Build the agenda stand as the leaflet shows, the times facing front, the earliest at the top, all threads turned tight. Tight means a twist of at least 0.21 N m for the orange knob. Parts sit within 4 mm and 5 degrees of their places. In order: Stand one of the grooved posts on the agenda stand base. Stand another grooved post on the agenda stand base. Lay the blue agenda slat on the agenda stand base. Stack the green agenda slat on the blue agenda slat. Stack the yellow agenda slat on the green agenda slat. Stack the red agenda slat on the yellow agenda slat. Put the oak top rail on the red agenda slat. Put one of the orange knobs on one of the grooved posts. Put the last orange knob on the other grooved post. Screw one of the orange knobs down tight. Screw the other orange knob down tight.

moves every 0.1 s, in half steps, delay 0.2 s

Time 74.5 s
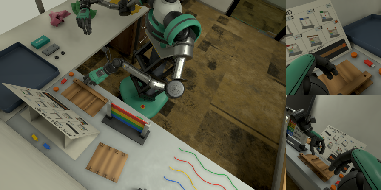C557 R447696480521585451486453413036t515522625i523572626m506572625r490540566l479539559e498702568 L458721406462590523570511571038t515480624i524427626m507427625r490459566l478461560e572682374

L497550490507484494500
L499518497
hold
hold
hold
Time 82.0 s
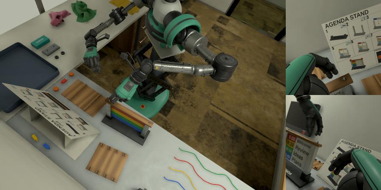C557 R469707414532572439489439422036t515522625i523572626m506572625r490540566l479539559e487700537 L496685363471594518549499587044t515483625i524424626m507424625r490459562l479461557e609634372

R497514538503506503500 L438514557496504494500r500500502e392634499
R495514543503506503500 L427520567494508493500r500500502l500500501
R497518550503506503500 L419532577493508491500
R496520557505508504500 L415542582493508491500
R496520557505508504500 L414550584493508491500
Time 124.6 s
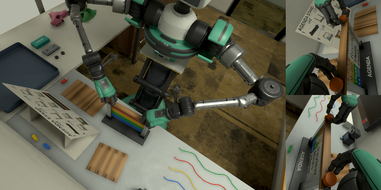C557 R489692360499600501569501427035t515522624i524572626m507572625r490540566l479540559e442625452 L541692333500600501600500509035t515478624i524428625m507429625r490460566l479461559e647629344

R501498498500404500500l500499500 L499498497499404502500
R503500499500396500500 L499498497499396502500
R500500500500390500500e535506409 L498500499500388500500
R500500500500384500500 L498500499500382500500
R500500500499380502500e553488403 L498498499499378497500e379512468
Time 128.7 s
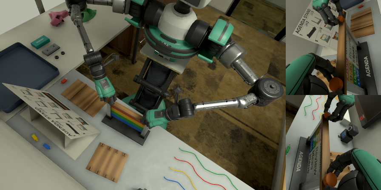C557 R489693360500600502553502415022t515528624i524564625m506565625r490542556l478541551e442626453 L541692333500600501599500490022t516472624i524435625m505435625r490458557l478459551e646628344

R500500500500590500500 L499500502499592502500
R500500500500600500500e504504458 L500500500500600500500
R500498500499610502500 L498498499501608498500
R501500498499616502500 L498500499501614498500e395504481
R501500498499618502500t504517495 L499500502500618500500
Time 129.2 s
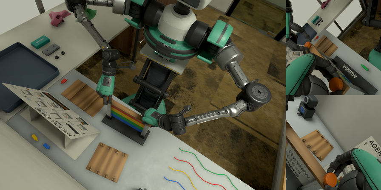C557 R489693360501600501476501403022t515528624i524564626m506565625r490543556l478541551e442626451 L541692333500600500562500421022t515472624i524435625m505435625r490458556l478458551e633631338

R500498500502620501500e542510387 L499498502498620499500e394496495
R502498501502612501500 L499500502498612499500
R502498501502574501500 L500498500499574497500
L500500500499532497500
R501498503502506501500
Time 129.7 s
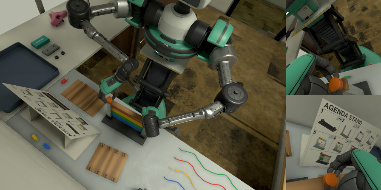C557 R489693360500600500406500466022t516527624i524564626m506564625r490543556l478541551e450627427 L540692333499600501470501405022t515472624i524435625m505435625r490458556l478458551e608632335

Lt498485495m501507498r500499499
hold
hold
R500498500502496501500t502513497i498492498m500495498 L500498500500494500500t500488497i499506498m500506498
R499498502500488500500t501504499i499497499m500498499 L500498500500488500500t500496499i500502499m500502499
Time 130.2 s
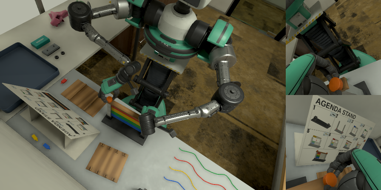C557 R489693360500600500404500472022t516527624i524564626m506564625r490543556l478541551e452629424 L541693332500600501464501407022t514472624i524435625m507434625r490457556l478458551e604632336

R501498503500482500500t500499500i500501500m500501500 L502500501500482500500t501500500i500499500m499500500
R501498503500476500500t500499500 L502500501498474499500t501501500i500498500m500499500
R500498500500462500500t499499500i500502500m500502500e486488529 L500498500498462499500t501502500i500498500m500498500e529496499
R500500500500444500500t499498500i500502500m500503500 L500500500499446502500t501502500i500497500m500498500
R500500500500418500500t499495500i500507500m500506500r500499501l500499501 L500500500499418502500t501504500i500495500m500496500r500501502l500501501e569496500
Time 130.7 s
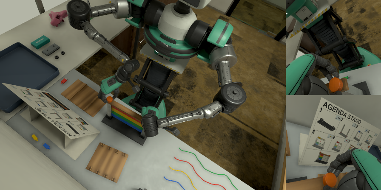C557 R489692360500600501409500458026t517525625i524566626m506566625r490543556l478541551e451628426 L541692333501600500478500402026t513474624i524433625m506433625r490457556l478458551e607632335

R499500502500396500500t499496500i500505500r500499502l500499504 L502500501500394500500l500501504
R499498502500382500500t499498500r500498506l500499503 L502496501500382500500r500502506l500501503
R499498502500382500500r500499504l501499506e478494595 L502498501499382502500r500501504l501501506e608492521
R499498502498394499500r500497504l501499504e490484567 L502500501501394503500i499500500l501501504
R498498499499406497500r500498503l501499504 L502500501501406503500r500502503l501501504
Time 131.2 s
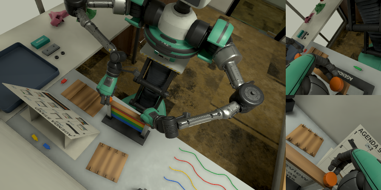C557 R489693360499600502469502405036t516521625i524572626m506572625r490541560l478540554e444626445 L541692333501600500556499417034t514478624i524428625m506429625r490459560l478460554e625632337

R499498497499414497500i499499500r500499503l500500502 L501500498499414502500t501500500r500502503
R499500497499418497500 L500498500499418502500r500501503
R498500499501420498500l500500501 L499498502499420502500e536480517
R498498499500420500500r500501501 L501498503500420500500r500499501
R499498497500418500500r500501501e503538467 L501500503500418500500r500499501
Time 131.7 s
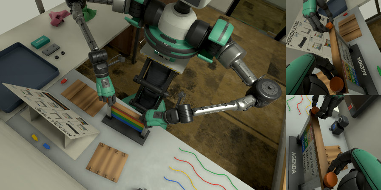C557 R489693360500600501546501411035t515521625i524572626m506572625r490539564l478539559e442624454 L541692333500600501598500482035t515478624i523428625m506429625r490461564l479461559e643628342

R501498498500416500500r500501501 L500500500500416500500r500499501
R502502501501414498500r500500501 L500500500500414500500
R501498498500406500500 L499496497499406502500
R500500500500398500500e525512417 L498500499499398502500
R500500500500390500500 L498500499500388500500
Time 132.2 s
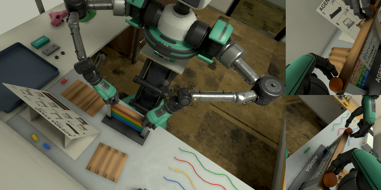C557 R489693360500600501593501464035t515521625i523571626m506572625r490540566l478539560e443630446 L541692333500600501586499551035t515478624i523428625m506429625r490460566l479461559e646626344

R500500500500384500500 L498500499500382500500
R501502498500380500500e554492401 L498500499500378500500e381510468
R501500498501384503500 L500500500499382497500
R500498500501420503500 L502498501499420497500
R499500502501464503500 L501500503
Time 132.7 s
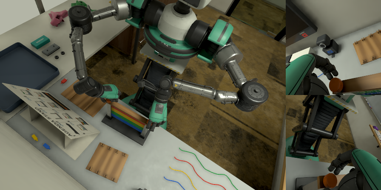C557 R489692360501600500582499558035t515521625i523571626m506572625r490540566l478539560e452633424 L541692333498600501504499600035t515478624i523428625m506429625r490460566l479461559e628629337

R499500502 L501500503501492498500
hold
L500500500501500498500
hold
hold
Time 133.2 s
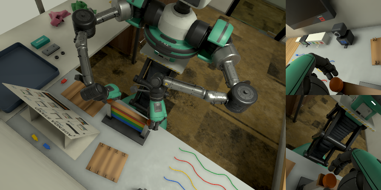C557 R490692360500600501564499576035t515521625i523571626m506572625r490540566l478539560e458632416 L541692333499600500479499598035t515478624i523428625m506429625r490460566l479461559e617631335

R498502499
hold
hold
hold
Rt500506500i500493500m500495500 Lt500496500i500504500m500505500
hold
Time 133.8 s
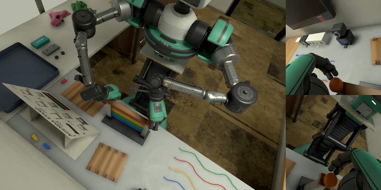C557 R489693360500600501565499576035t515521625i523571626m506572625r490540566l478539560e458632416 L541693333500600501479499598035t515478624i523428625m506429625r490460566l479461559e617631335

Ri500493500m500495500 Lt500496500i500505500m500505500
Ri500495500m500495500 Lt500497500i500505500m500505500
Rt499500500i500498499m500495500 Lt500497500i500505500m500505500
Rt500501500i500496499m500499500 Lt500501500i501500500m500501500
Rt500509498i499494498m500498499r500500499l500500499 Lt500494498i500502499m500502498r500500499
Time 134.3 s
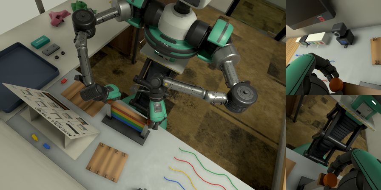C557 R489693360500600501565499576025t515525625i524565626m506566626r490540566l478539560e458632416 L541693333500600501479499598025t515474624i523434625m507434626r490460566l479461559e617631335

Rt501516496i499492498m500496498r500500497l501500497 Lt501486496i499504498m499505497r500500497l500500498
Rt502518495i499491497m500494497 Lt501482496i499508498m499508497l501500497
Rr500500497l501501497 Lt501485496r500500497
R500500500500520500500i498490497m500493497r500500497l501500497e492494510 L500498500500520500500t501485496i499508498r500500497l501499497
R500500500500564500500r500500497l500500498 L500498500500564500500m500508497r500500497e562484506
R500498500500602500500t502517495r500500497l500500498 L502500501500600500500r500500497l500500498
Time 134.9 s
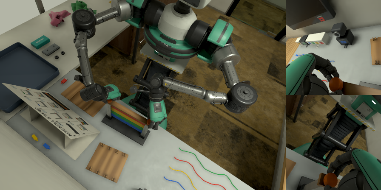C557 R489693360500600501565499576022t515527624i524563626m506565625r490540563l479539557e458632416 L541693333500600501479499598022t515472624i524435625m506435625r490460563l479461557e617631335

R501498503498618499500t502518495i498489497m499492497r500500497l500500498 L504500502500616500500r500500497l500500498
R501500503498618499500l500501498e450496601 L501500503500618500500e607490533
R499498502498616499500t503518495r500501498l500501498 L502498501500618500500
R498498499498610499500 L500500500502612501500r499499498l500499498e562484528
R500498500498598499500 L501500498501598503500
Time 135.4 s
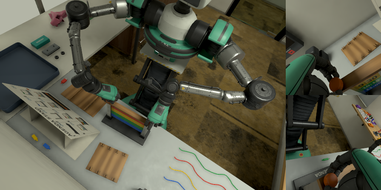C557 R489693360499600501600501508022t514527624i524563626m506565625r491540558l479540553e448631433 L541693333501600501554499584022t516472624i524435625m506435625r491460558l479460553e638628340

R500500500498588499500r499501499l500501499 L501500498501588503500
R499500502498584499500e491476553 L501500498501582503500t500485496r500498499l500499499
R499500502500582500500 L499500497502582501500
R499500502500582500500r500502499 L498500499502582501500e473504487
R502500501500582500500 L498500499500584500500
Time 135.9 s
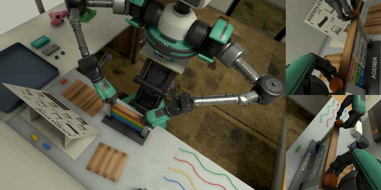C557 R489693360499600501572501431022t515527624i524563626m506565625r490541557l478541551e442627451 L541693333501600501599499515022t516472624i524435625m506436625r490459556l478459551e647625344

R502500501500586500500 L498498499499586502500
R500500500500588500500 L499498502500588500500e446514478
R498500499500598500500 L500500500500596500500
R499500497500606500500 L498500499500606500500
R501498498499614502500e516502414 L498498499500614500500e396508479
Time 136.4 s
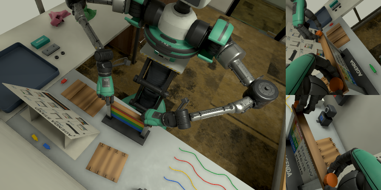C557 R489693360500600502508502400022t515527624i524563626m506565625r490543556l478542551e442625454 L541692333500600500584500445022t516472624i524435625m506436625r490458556l478458551e637628340

R501500498499618502500 L497500501500618500500t499485496
R500498500499620502500e541506385 L499500502500618500500e388496493
R502500501502620501500 L499500502499618497500
R501498503502588501500 L500498500499586497500
R502498501502542501500 L500498500498542499500
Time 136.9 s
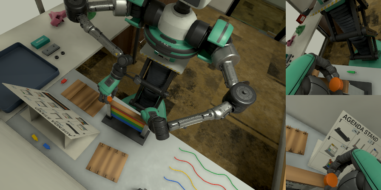C557 R489693360501600500422501437022t515527624i524563626m506564625r490543556l478542551e447627433 L541693333499600501502501400022t516472624i524435625m506436625r490458556l478458551e613630335

hold
hold
R501498503
hold
hold
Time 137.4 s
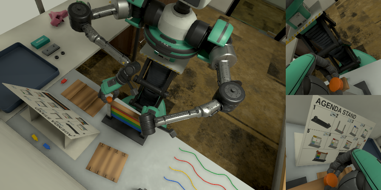C557 R489693360500600500404500472022t515527624i524563626m506564625r490543556l478542551e452629424 L541693333500600501464500407022t515472624i524435625m506436625r490458556l478458551e605630336

hold
R501496503 L499496502
hold
Rt504519495m500493498
R499498502
hold
Rt502512497i499493498m500495498 L502498501500498500500t499490498i499505499m500505499
R501498503500494500500t500503499i500498499m500499499 L502498501500494500500t500498500i500501500m500501500
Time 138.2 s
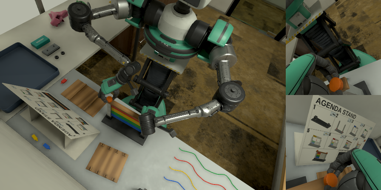C557 R489693360500600501404500472022t516527624i524563626m506565625r490543556l478542551e452629424 L540693332500600500464500407022t515472624i524435625m506436625r490458556l478458551e604630336

R501498503500486500500t499499500i500501500m500501500 L502498501500488500500t500501500i500499500m500499500
R502498501500480500500t499499500i500501500m500502500 L499498502500482500500t500501500i500499500
R500498500500474500500t499498500i500502500m500502500e491488518 L500498500500472500500t500501500i500498500m500498500e516496498
R500498500500460500500t500498500i500502500m500503500 L500498500500458500500t500502500i500497500m500498500
R499498502500440500500t500494500i499508500m500505500r500499502l500499501 L502500501500440500500t500504500i500496500m500496500
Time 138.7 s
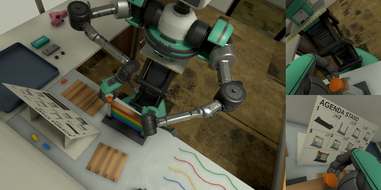C557 R489693360500600501407500464025t516525625i524565626m506566625r490543556l478542551e451629426 L541692333500600500471500404026t515474624i524434625m506434626r490458556l478458551e606630335

R499500502500412500500t500496500i499506500r500497503l500499504 L502500501500414500500t500503500e577500501
R499500502500392500500t500499500r500498506l500499503e465488600 L502500501500392500500m500497500r500502503l500501501
R501498503500382500500i500500499r500499504l501499505 L502498501499380502500i500499500r500502506l501502505
R500496500498384499500l500500503 L502498501499384502500r500502506l500501504
R500498500499396497500r500500502l500500503e492484566 L502498501499396502500r500500503l500501503e590486524
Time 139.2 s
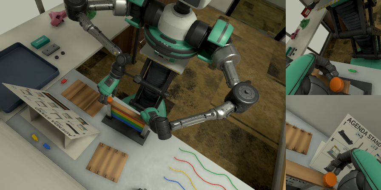C557 R489693360500600502444501417036t515521625i523572626m506571625r490540559l478540554e445626441 L541692333501600500531500405033t515478624i524429625m506429626r490458557l478459551e620630336

R498498499499408497500r500500502l500500502 L500500500501408503500r500500502l501502503
R496498498499416497500r500500502 L500498500501416503500r500500502l501502503e558474522
R497500497498420499500r500500502e499502502 L500500500500420500500
R498500499500422500500r500500502 L502500501500422500500r500500502
R499494497498422499500r500500502l501499501e502518479 L500494500499422502500r500500502l500499501
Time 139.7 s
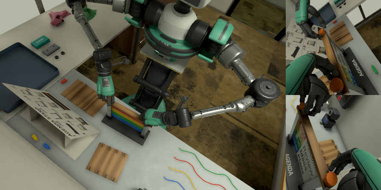C557 R489693360500600501529501404035t516522625i524572625m506572625r490540563l478540558e442623455 L541692333500600501593500464034t515478624i524429625m506429626r490460563l479462557e641626341

R502504501501422498500e502544473 L503502503500424500500
R502500501500424500500 L499498502500424500500l500499501
R500500500500422500500 L498500499500422500500l500500501
R499502497500414500500 L498502499500414500500
R501500498500404500500e521512422 L499500497500404500500
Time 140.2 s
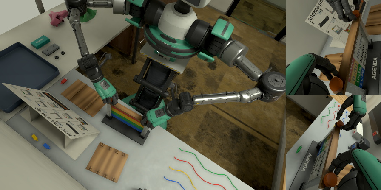C557 R489693360500600501582501443035t516522625i524572625m506572625r490540566l479539559e443630449 L541692333500600501595499530034t515478624i524429625m506429626r490460566l479461559e645619344

R501500498500396500500 L499498497499394502500e433498473
R500498500499386502500 L499498497498386499500
R500498500501380503500e550496399 L498496499498380499500e385494470
R500500500501380503500e556488406 L499500502500378500500
R500500500501408503500 L499500502499408497500
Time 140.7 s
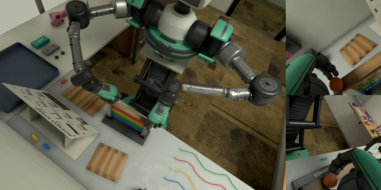C557 R489693360500600500597500524035t516522625i524572625m506572625r490540566l479539559e449633430 L541692333499600501541499591034t515478624i524429625m506429626r490460566l479461559e633620339

R500498500501454503500 L499498502499452497500
R499500502501488503500
hold
R500498500
Rt499504500i500498500m500497500 Lt500496500i500504500m500504500
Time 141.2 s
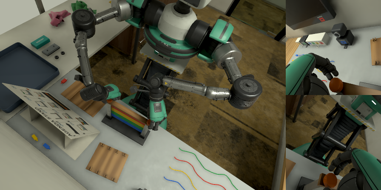C557 R489693360500600501565499576035t516522625i524572625m506572625r490540566l479539559e457632417 L541693333499600500479500598034t515478624i524429625m506429626r490460566l479461559e615621336

Rt499506500i500496500m500495500 Lt500495500i500505500m500506500
Rt500506500m500495500 Lt500495500i500505500
Rt500506500i500496500m500495500 Lt500495500i500505500m500506500
Rt500501500i500496500m500498500 Lt500501500i500505500m500501500
Ri500496500m500500499 Lt500498500i499501500m500502499
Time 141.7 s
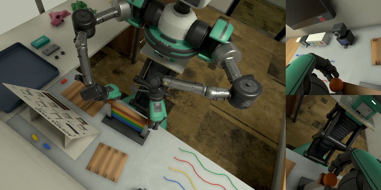C557 R489693360500600501565499576027t515526625i524568625m506568625r490540566l479539559e457632416 L541692333499600500479500598026t515474625i524433625m506433626r490460566l479461559e615621336

Rt500506499i500499500m500497499 Lt501491498i499503499m500504498r500500499l500499499
Rt501514496i499498499m500495498r500500498l500500498 Lt502484496i499505498m500507497r500500497l501500497
Rt501516496i499497499m500493498r500500497 Lt501486496m500506497l501499497
Rt501514496i499495498l501500497 Li499507498m500507497r500500497
R500500500500510500500i499494499r500500497 L502498501500510500500m500507498r500500497l501500498
R500500500500550500500m500492498r500500497l501501497e477496530 L502498501500550500500l500500498
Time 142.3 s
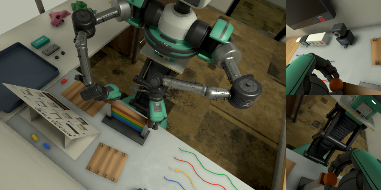C557 R489693360500600501565499576023t515529624i523567625m506567625r490540564l479539558e457632416 L541693333500600500479500598022t515472624i524435625m506435625r490460563l479461557e615621336

R499500502498592499500 L502498501500592500500r500500497l500500498
R499500502498614499500t501514496i499494498m500492497r500500497l500500498 L502500501500614500500t500486496r500500497l500500498
R499498502500618500500t502516495i499493498m500492497l500500498e452496597 L502498501500618500500t500485496i499508498m500508497l500499498e611494530
R499500502500616500500t502518495m500491497r500501497l500500498 L502498501500616500500t500483495r500499498l500499498
R499498502498610499500l500501498 L501500503502610501500t500482495i499509498m500509497e570486531
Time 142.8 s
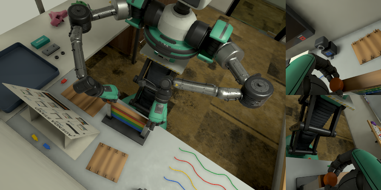C557 R489693360500600501594500534022t515529624i523566625m506566625r490540560l479540554e450632427 L541693333500600501530499595022t516472624i524435625m506435625r490460559l479460554e629621338

R501500503498598499500 L500500500502598501500r500499499l500499499
R500498500498584499500r499501499l500501499 L500498500502584501500r499499499l500499499
R500500500498578499500 L501500498501576503500
R500500500498574499500t502517495r499501499l500501499e493478545 L499500497501574503500
R499500502500574500500t502512497i500495499m500493498r500501499 L499500497500574500500r500499499e492524493
